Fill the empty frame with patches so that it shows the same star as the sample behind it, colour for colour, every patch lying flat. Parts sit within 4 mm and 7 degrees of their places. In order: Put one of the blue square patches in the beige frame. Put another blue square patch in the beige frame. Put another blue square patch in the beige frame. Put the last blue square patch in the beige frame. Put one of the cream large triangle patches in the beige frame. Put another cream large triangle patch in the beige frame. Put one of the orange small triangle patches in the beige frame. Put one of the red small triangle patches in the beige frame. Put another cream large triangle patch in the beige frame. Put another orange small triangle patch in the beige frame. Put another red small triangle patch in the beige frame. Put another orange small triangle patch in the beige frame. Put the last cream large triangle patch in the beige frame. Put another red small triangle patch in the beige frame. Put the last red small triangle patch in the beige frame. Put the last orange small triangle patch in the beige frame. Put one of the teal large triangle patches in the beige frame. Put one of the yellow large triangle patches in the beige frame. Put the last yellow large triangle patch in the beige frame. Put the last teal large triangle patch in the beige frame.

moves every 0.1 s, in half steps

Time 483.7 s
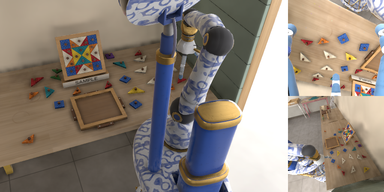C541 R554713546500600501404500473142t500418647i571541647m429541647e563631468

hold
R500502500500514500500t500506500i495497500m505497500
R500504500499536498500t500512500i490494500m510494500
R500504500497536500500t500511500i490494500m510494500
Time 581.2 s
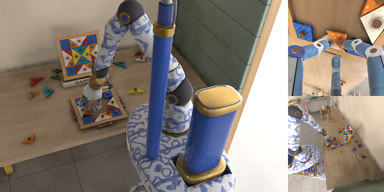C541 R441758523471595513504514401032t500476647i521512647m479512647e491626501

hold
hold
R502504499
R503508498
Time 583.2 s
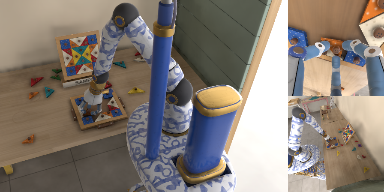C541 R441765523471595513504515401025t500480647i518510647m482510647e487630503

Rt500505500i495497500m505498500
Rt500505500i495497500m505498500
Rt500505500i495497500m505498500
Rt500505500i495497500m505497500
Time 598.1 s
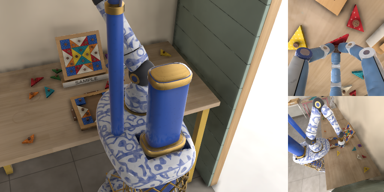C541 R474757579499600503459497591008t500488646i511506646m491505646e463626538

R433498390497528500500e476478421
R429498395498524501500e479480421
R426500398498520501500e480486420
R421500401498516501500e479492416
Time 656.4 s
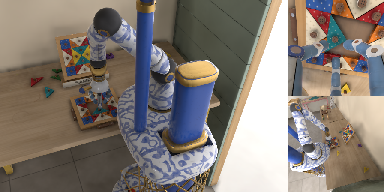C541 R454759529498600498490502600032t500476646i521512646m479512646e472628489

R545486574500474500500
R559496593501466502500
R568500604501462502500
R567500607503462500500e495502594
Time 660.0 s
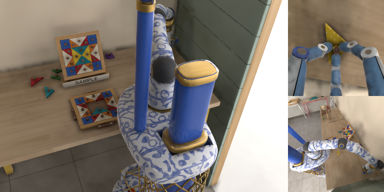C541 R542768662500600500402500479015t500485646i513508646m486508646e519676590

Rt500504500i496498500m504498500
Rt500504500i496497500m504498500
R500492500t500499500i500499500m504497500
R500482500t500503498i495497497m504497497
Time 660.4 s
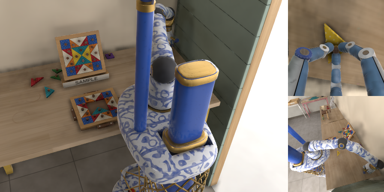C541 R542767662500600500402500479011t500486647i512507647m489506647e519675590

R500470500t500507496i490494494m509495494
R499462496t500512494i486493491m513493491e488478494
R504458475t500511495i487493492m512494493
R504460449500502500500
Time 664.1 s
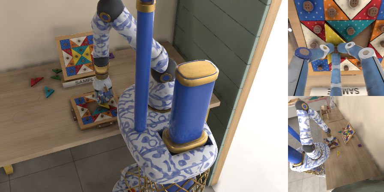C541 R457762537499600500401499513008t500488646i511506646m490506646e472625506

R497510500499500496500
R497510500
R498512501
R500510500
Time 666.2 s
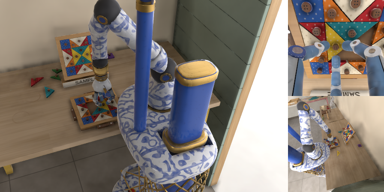C541 R457764537500600500401500513026t500478646i518511646m482510646e470627506

R496460521500490500500t500498500
R492472543500482500500
R492486573500470500500
R496496595500458500500m499500500e486514558
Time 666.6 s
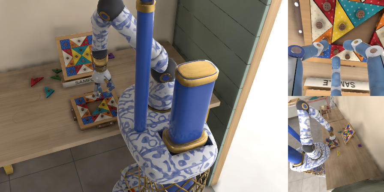C541 R456757549500600500400500495031t500476646i521512647m480512646e473625508

R512500603498454501500e493514570
R533500598500454503500e507506577
R563500580501454502500
R584498559501452502500
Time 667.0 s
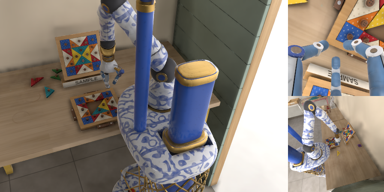C541 R466757568500600500408500461032t500476646i521512647m479512646e474626524

R598498534501452502500
R605500517501454502500
R608508507501454502500
R602516503501454502500
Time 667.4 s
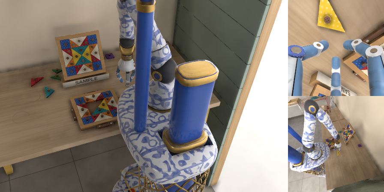C541 R488759571499600500427500432032t500476646i521512647m479512646e489621538

R581520502500464500500
R554518502500476500500
R526512501
hold
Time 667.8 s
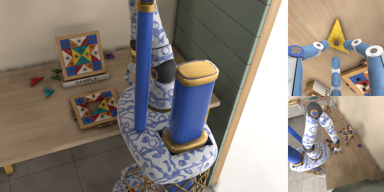C541 R499762571499600500438500422032t500476646i521512647m479512646e499622547

R500500497
hold
R500504500t500502500i498499500m502499500
R500520500t500504500i496498500m504498500
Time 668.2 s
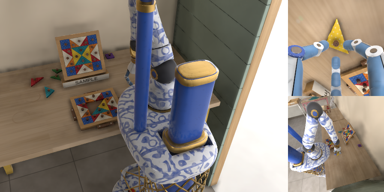C541 R498763571500600500438500422030t500477646i520512647m480511646e499622547

R500534500t500504500e511524542
R500530500t500504500i496497500m504498500e512522539
R500518500t500504500i496497500m504498500e509514526
R500508500t500504500i496497500m504498500e508506514
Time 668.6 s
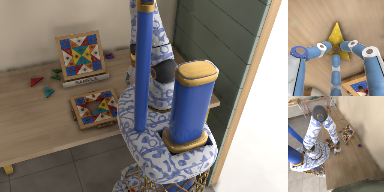C541 R499768571500600500438500422019t500482646i515508647m485509646e500626555

R500504500t500504500i495498500m504498500e505502506
Rt500504500i495498500m504498500e503500500
Rt500504500i495498500m504498500
Rt500504500i495497500m504498500
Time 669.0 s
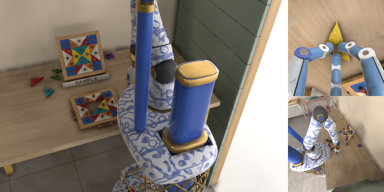C541 R499769571500600500438500422011t500486647i511507647m488507647e501626555

R500498500t500501499i497498498m502499499
R498492501t500505497i492495495m507496496
R500482500t500509495i488493492m512493492
R502472499t500511495i487492492m513492492
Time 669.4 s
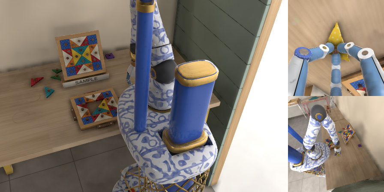C541 R498766571500600500438500422008t500487646i510506646m489506646e501625553

R498464501
R478460504499510498500m512493493
R450460507499526498500
R416474505502542499500
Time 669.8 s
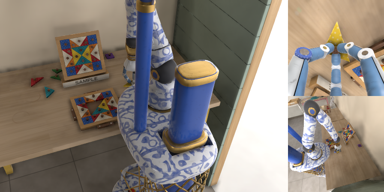C541 R493758572499600500431500428008t500487646i510506646m489506646e497620543

R390492500500556500500
R380500487500560500500
R381502471500562500500
R390500450500562500500e435520429
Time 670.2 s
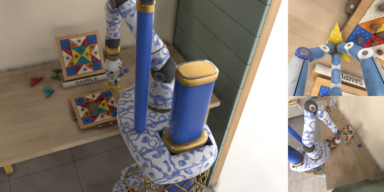C541 R466757568500600501405500469008t500487646i510506646m489506646e481624531

R401500431498562501500e446516421
R417500412500562503500
R432500399501562502500
R450502390501562502500
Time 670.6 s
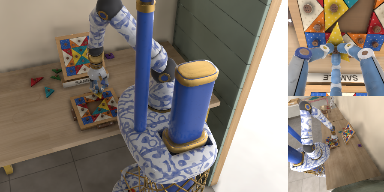C541 R449757552499600501400499509008t500487646i510506646m489506646e472626512

R465506389500560503500
R479514411498548501500e494508432
R490518440498532501500e490512457
R496514471498516501500
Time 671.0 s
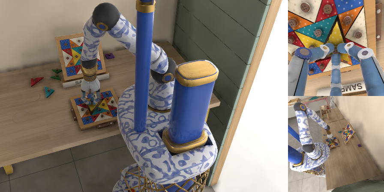C541 R443760532498600502410497544008t500487646i510506646m489506646e470628497

hold
hold
hold
R500500500
R500504500
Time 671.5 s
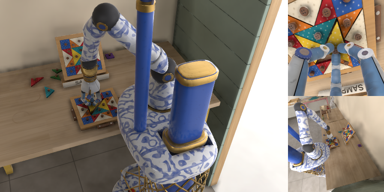C541 R443761532497600501411497545008t500487646i510506646m489506646e470628497

R500508500497498500500
R498510501
R497510500497498500500
R499510498497498500500
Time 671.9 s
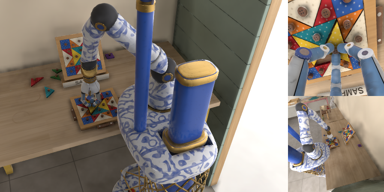C541 R443763532498600500410498544008t500487646i510506646m489506646e468630499

R500512500
R501512502
R501510502
R500510500
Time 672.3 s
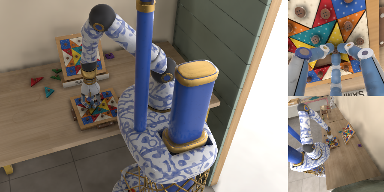C541 R443765532498600499410499543008t500487646i510506646m489506646e466631501

R499506496
R498502494
hold
hold
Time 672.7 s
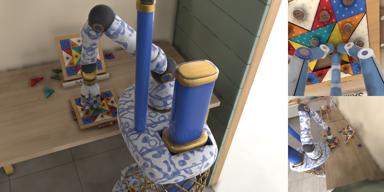C541 R443766531498600499410499543008t500487646i509506646m489506646e466632501

hold
R500502500t500505498i494496497m506496497
Rt500501500i500500501m501500500
Rt500499500i501500500m499501500
Rt500498500i501501500m499501500
Rt500498499i502501499m498501499
R500500500t500497500i503502500m498501500
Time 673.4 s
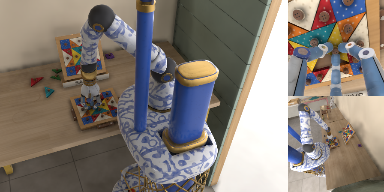C541 R443766531498600499410499543012t500485646i511507647m487507646e466632501

R500498500t500491500i510506500m492505500
R500490500t500489500i509505500
R500472500t500494500
R497456502
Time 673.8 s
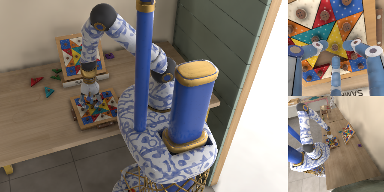C541 R443762531498600499410498543031t500475646i520512646m480512646e467630500

R483458510
R461470522502498499500
R434486535500496497500e473528490
R414496545500496497500e456546501
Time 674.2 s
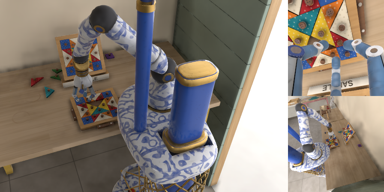C541 R432757537499600499409499542032t500476646i521512646m479512646e467630497

R406502551500496500500e450552513
R404502552501496502500
R404502552501496502500
R403500550501496502500
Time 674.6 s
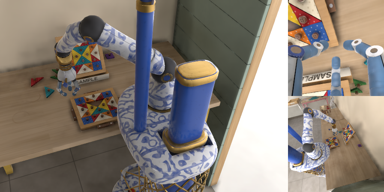C541 R412757548500600500408500539032t500476646i521512646m479512646e457642501

R404500552501496502500
R403502550500496503500
R403510550500496503500
R406516551500496503500e468590557
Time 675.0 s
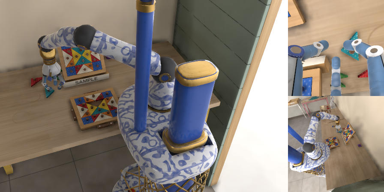C541 R391758559501600500407501536032t500476646i521512646m479512646e448658511

R428520541500496503500e476582551
R453520528
R475512514
hold
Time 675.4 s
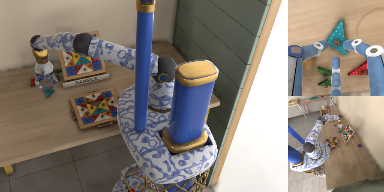C541 R382761564501600500406501534032t500476646i521512646m479512646e445672520

hold
hold
R499518498t500504500i496498500m503498500
R498534497500498500500
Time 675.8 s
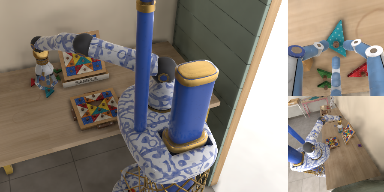C541 R382764564500600500406500534029t500478646i519511646m480511646e444672520

R497532500t500504500i496498500m503498500
R500520500t500504500i496498500m503498500
R500508500t500504500i496498500m503498500
Rt500504500i496497500m503498500
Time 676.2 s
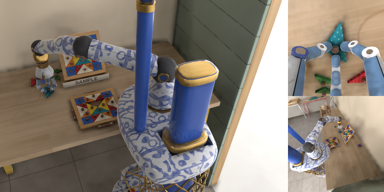C541 R382768564500600500406500534019t500483646i515509647m484509646e444675521

Rt500504500i496497500m504498500
Rt500504500i496497500
Rt500504500i496498500m504498500
Rt500504500i495498500m504498500
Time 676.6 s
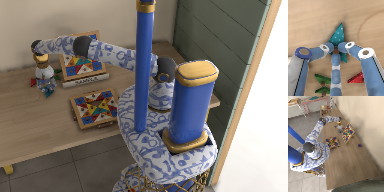C541 R382767564500600500406500534011t500487647i511506647m487507647e444675521

R500492500t500501500i499500500m501500500
R500482500t500504498i494497496m505497497
R500470500t500508496i489493493m510494494
R503462498500502500500t500510494i486491491m513492492
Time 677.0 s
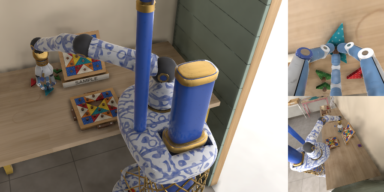C541 R382764564500600500406500534009t500488646i510506646m488507646e444673520

R517458482500514500500i487492492
R534460465500528500500
R558474444502546499500e518430424
R579490431502562499500e525430409
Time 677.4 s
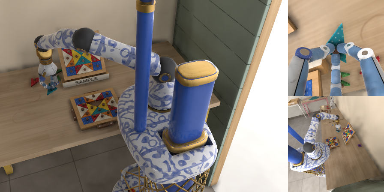C541 R391757555499600500418499557008t500488646i509505646m488507646e447661510

R591496432502568499500e531434414
R600498440500570497500e537440425
R606500451499570498500e539446438
R610500460499570498500e542450449
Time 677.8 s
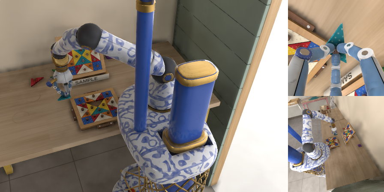C541 R412756543497600500457498590008t500488646i509505646m488507646e455647494

R614498472499570498500e540456460
R615500484499570498500
R615504497499570498500
R612510506499566498500
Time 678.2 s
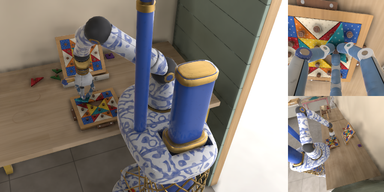C541 R437757540496600500507500600008t500488646i509505646m488507646e463637489

R587516510499552498500e506490505
R557520510500536497500e495504506
R528514504500518497500e494506505
hold
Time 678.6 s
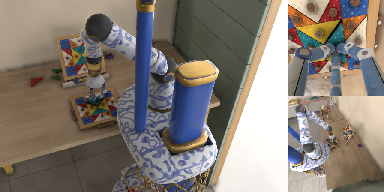C541 R447760541497600501529500596008t500488646i509505646m488507646e464635491

R503500500
hold
hold
R498504501502498499500
R497508500
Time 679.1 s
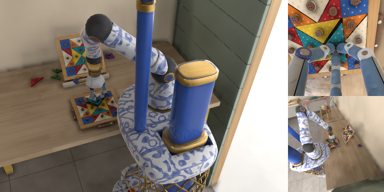C541 R448761541497600501529500596008t500488646i509505646m488507646e464636490

R499510498502498499500
R499512498503498498500
R499512498
R499510498
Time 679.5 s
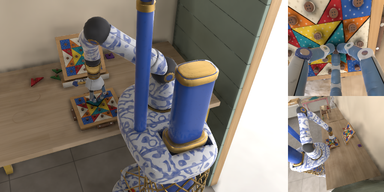C541 R447763541499600503528498596008t500488646i509505646m488507646e462638490

R500510500
R501512502
R500510500
R498504501
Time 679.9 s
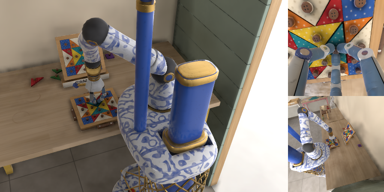C541 R447766541499600503528498596008t500488646i509505646m488507646e461639490

R500500503
hold
hold
R500502500t500508497i490494494m511494494
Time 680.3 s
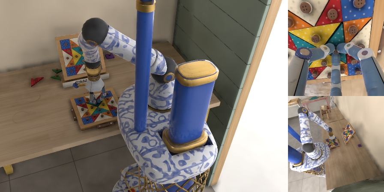C541 R447766541499600503528498596008t500488646i509505646m488507646e461639491

Rt500503499i496497498m505498498
Rt500499500i501500500m499500500
Ri501501500m499501500
R500500500t500498500i501501500m498501500
Rt500498500i502501500m498501500
R500496500t500495500i504502500m496502500
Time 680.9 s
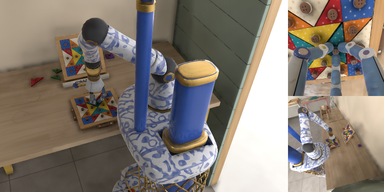C541 R447766541499600503528498596014t500485646i512507646m486508646e461639491

R500490500t500490500i510506500m492505500
R500472500t500485500i514508500m487508500
R500456500i512507500m490506500
R497448500e530474477
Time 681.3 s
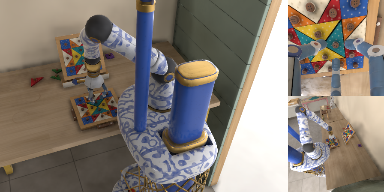C541 R447760541498600503528498596040t500472646i523513646m475514646e464636489

R492446496e529478476
R485440494499500498500e531478474
R482434493e534478475
R480432493499498498500
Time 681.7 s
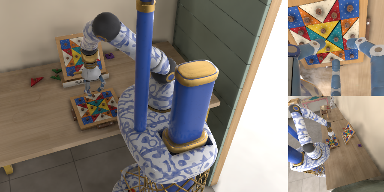C541 R444746540498600502528499596045t500470646i527515646m473515646e471630484

R478436491
R478444491498500497500
R478454491
R482466493
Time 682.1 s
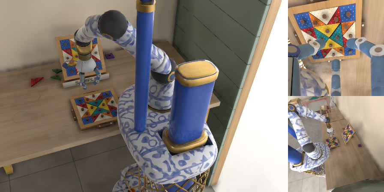C541 R440735538499600501527499596045t500470646i527515646m473515646e477627481

R488476497499500498500
R493486498
R496492498
hold
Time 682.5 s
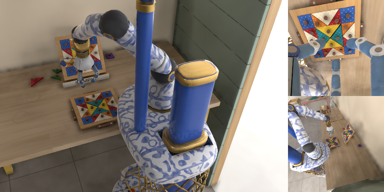C541 R438732537500600500527500596045t500470646i527515646m473515646e478626481

hold
hold
hold
hold
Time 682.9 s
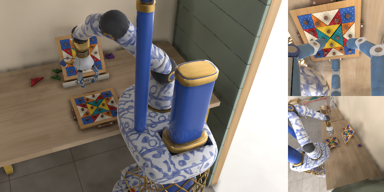C541 R438731537500600500527500596045t500470646i527515646m473515646e478626481

hold
hold
hold
hold
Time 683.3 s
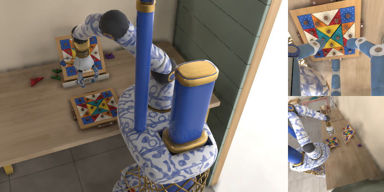C541 R438731537500600500527500596045t500470646i527515646m473515646e478626481

done
